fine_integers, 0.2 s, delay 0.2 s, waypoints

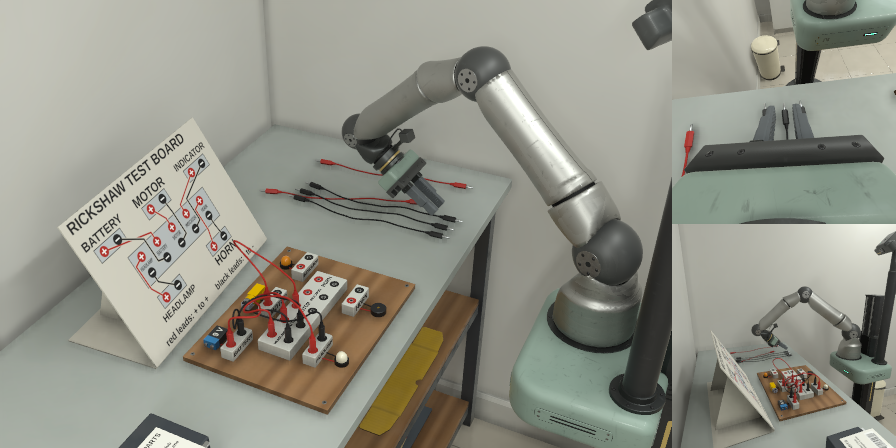R 424 -176 56, -81 3 -58, 4 100 0, 24. Camera -100 1265 1048, 39 -73 -56, -89 -46 -2
42359,-17645,5613,-443,-21947,-248,2407

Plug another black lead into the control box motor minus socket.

41841,-17604,4267,-431,-21959,-242,2407
